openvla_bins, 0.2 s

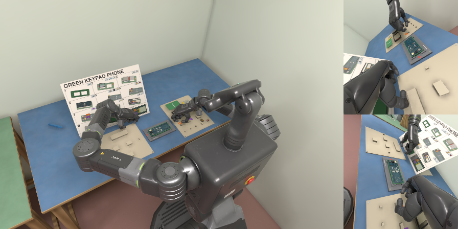R 46 46 1289, -10 73 68, -99 -15 2, 5, tips 18 32 106, 18 62 108, 7 44 74, -10 41 66, -22 39 60. L -238 63 1243, -8 67 74, -79 41 -46, 29, tips 16 -16 107, 16 -78 108, 6 -44 74, -10 -40 66, -22 -39 60. Base. Camera 1015, 9 -67 -74

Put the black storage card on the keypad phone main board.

162 123 139 121 154 159 14 128 128 128 128 128 128 128 128 128 128 128 128 128 128 128 128 128 128 128 128 128 79 128 128 128 128 128 128 128 128 128 128 128 128 128 128 128 128 128 128
